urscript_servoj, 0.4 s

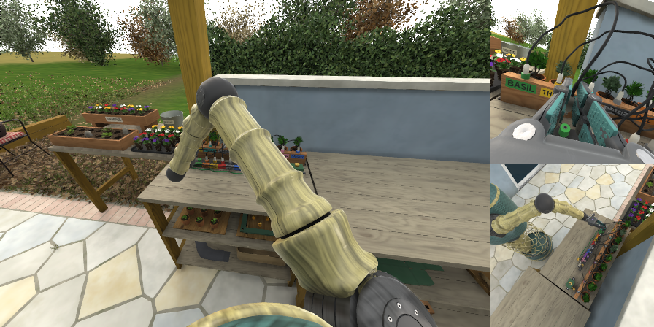R joints 117 6 16 87 44 79 147, 990 -304 120, 72 -69 0, -69 -72 0, 12. Torso joints 570. Base. Head -36 35. Camera 122 -52 615, 66 -48 -57, -59 -81 0
servoj([2.0372, 0.1069, 0.2759, 1.5172, 0.7692, 1.3823, 2.5599])
rq_move(227)
set_torso([0.570])
set_base([0.000, 0.000, 0.0000])
set_head([-0.6258, 0.6105])

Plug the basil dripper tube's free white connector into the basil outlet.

servoj([1.9982, 0.1124, 0.2706, 1.5173, 0.7488, 1.4011, 2.5922])
rq_move(255)
set_base([0.000, 0.000, 0.0002])
